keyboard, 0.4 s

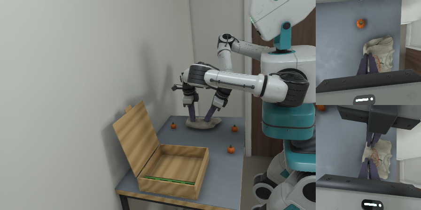R 199 542 1159, -42 85 32, 36 -16 92, 7. L 126 546 1190, 6 99 15, 35 -16 92, 6. Base. Camera 609, -5 34 94, 99 14 0

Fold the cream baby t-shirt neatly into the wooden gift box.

R> a5 f14 s13 k3 j1 L> a6 f14 s15 k3 j1
